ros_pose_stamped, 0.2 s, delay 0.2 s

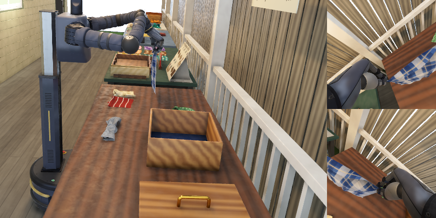R 538 -70 322, 0 0 -100, 100 -2 0, 0, tips 15 42 125, 25 50 126, 3 44 123, -10 43 56, -22 42 51. L 544 172 322, 0 0 -100, -100 2 0, 0, tips 13 -40 126, 22 -47 125, 5 -46 126, -10 -43 56, -22 -42 51. Base. Camera 325 -2143 686, 13 93 -33, 99 -11 8
right_pose: {position: {x: 0.5383, y: -0.0701, z: 0.3225}, orientation: {x: -0.713, y: -0.702, z: -0.001, w: 0.000}}
right_gripper: {position: 0.0000}
right_thumb: {thumb_x: 0.0147, thumb_y: 0.0422, thumb_z: 0.1245}
right_index: {index_x: 0.0252, index_y: 0.0500, index_z: 0.1257}
right_middle: {middle_x: 0.0032, middle_y: 0.0440, middle_z: 0.1235}
right_ring: {ring_x: -0.0100, ring_y: 0.0431, ring_z: 0.0560}
right_little: {little_x: -0.0218, little_y: 0.0417, little_z: 0.0511}
left_pose: {position: {x: 0.5436, y: 0.1722, z: 0.3218}, orientation: {x: 0.700, y: -0.714, z: 0.002, w: 0.001}}
left_gripper: {position: 0.0000}
left_thumb: {thumb_x: 0.0130, thumb_y: -0.0402, thumb_z: 0.1259}
left_index: {index_x: 0.0225, index_y: -0.0474, index_z: 0.1247}
left_middle: {middle_x: 0.0046, middle_y: -0.0464, middle_z: 0.1256}
left_ring: {ring_x: -0.0097, ring_y: -0.0426, ring_z: 0.0559}
left_little: {little_x: -0.0220, little_y: -0.0417, little_z: 0.0507}
base: {forward: 0.0000, left: 0.0000, turn_left: 0.000}

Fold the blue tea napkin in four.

right_pose: {position: {x: 0.5387, y: -0.0702, z: 0.3222}, orientation: {x: -0.713, y: -0.702, z: -0.001, w: 0.001}}
right_thumb: {thumb_x: 0.0165, thumb_y: 0.0606, thumb_z: 0.1172}
right_index: {index_x: 0.0208, index_y: 0.0388, index_z: 0.1213}
right_middle: {middle_x: 0.0049, middle_y: 0.0386, middle_z: 0.1203}
right_ring: {ring_x: -0.0101, ring_y: 0.0434, ring_z: 0.0558}
right_little: {little_x: -0.0214, little_y: 0.0416, little_z: 0.0511}
left_pose: {position: {x: 0.5439, y: 0.1714, z: 0.3221}, orientation: {x: 0.699, y: -0.715, z: 0.001, w: 0.001}}
left_thumb: {thumb_x: 0.0170, thumb_y: -0.0647, thumb_z: 0.1168}
left_index: {index_x: 0.0205, index_y: -0.0400, index_z: 0.1209}
left_middle: {middle_x: 0.0046, middle_y: -0.0377, middle_z: 0.1203}
left_ring: {ring_x: -0.0098, ring_y: -0.0422, ring_z: 0.0561}
left_little: {little_x: -0.0216, little_y: -0.0416, little_z: 0.0509}
base: {forward: -0.0001, left: 0.0000, turn_left: 0.000}
